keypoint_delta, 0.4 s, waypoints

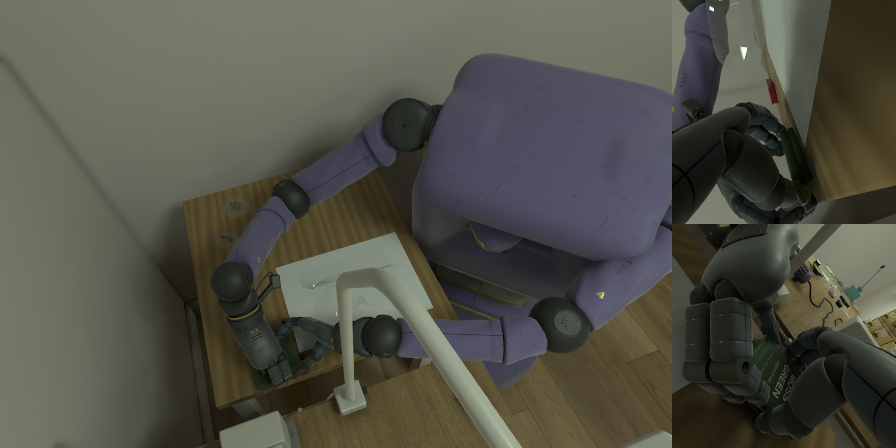R -162 834 278, -9 99 -8, 52 -2 -85, 61, tips 17 3 106, 26 80 106, 7 80 106. L -125 826 295, -73 51 -45, 57 10 -82, 59, tips 16 -7 106, 26 -81 106, 7 -81 106. Camera 849, -4 81 59, 100 4 0

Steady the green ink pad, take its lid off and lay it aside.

R500507500507499488493500513t504546488i500467492m500481498 L500495499491499514508501490t504457488i500533493m500519498
